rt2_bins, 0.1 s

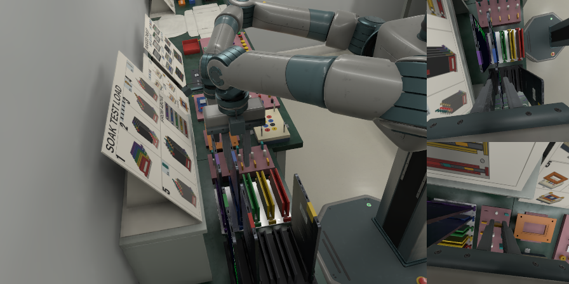R 619 -171 153, 8 0 -100, -6 -100 0, 20. L 607 125 304, 0 0 -100, -100 6 0, 30. Camera 720 712 893, -8 -75 -65, -97 20 -11

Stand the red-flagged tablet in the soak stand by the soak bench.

0 128 128 128 128 128 128 254 129 146 126 128 128 128 194
